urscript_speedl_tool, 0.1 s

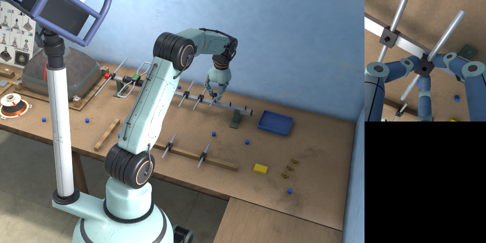R 146 1076 1336, -7 100 3, 93 8 -37, 22, tips 0 -17 147, 18 9 147, -18 9 147. Base. Camera 1915, 0 68 74, 100 0 0

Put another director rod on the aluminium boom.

speedl(in_tool([0.003, 0.005, 0.010, -0.08, 0.03, 0.04]), a=5)
rq_move(242)
set_thumb([0.000, 0.000, 0.000])
set_index([0.000, 0.000, 0.000])
set_middle([0.000, 0.000, 0.000])
set_base([0.000, 0.000, 0.00])
